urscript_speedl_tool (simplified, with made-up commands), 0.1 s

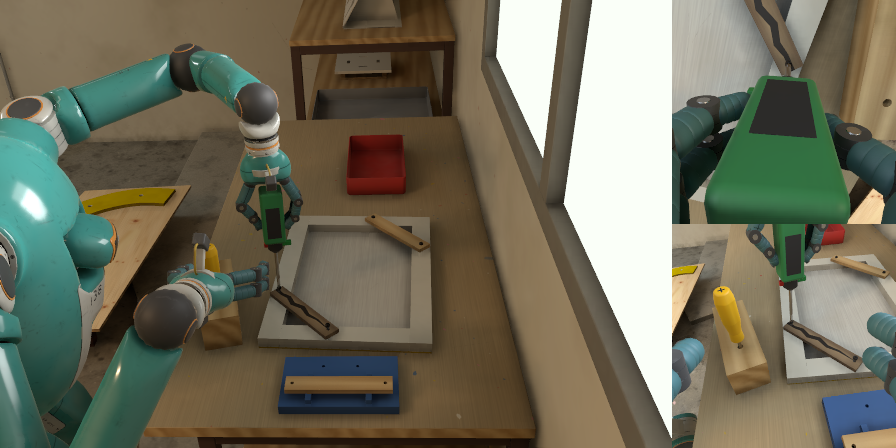R -199 609 866, 13 37 92, 99 1 -14, 100, tips 0 -59 145, 12 58 146, -12 58 147. L -152 675 1119, 2 100 0, -98 2 -18, 35, tips 0 26 144, 12 -26 146, -12 -26 146. Base. Camera 870, -3 52 85, 100 5 0

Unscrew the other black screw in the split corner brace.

right: speedl(in_tool([0.000, 0.000, 0.000, 0.00, 0.00, 0.00]), a=5)
right: rq_move(52)
right: set_thumb([0.000, 0.000, 0.000])
right: set_index([0.000, 0.000, 0.000])
right: set_middle([0.000, 0.000, 0.000])
left: speedl(in_tool([0.000, 0.003, -0.008, 0.00, 0.00, 0.00]), a=5)
left: rq_move(214)
left: set_thumb([0.000, 0.000, 0.000])
left: set_index([0.000, 0.000, 0.000])
left: set_middle([0.000, 0.000, 0.000])
set_base([0.000, 0.000, 0.00])
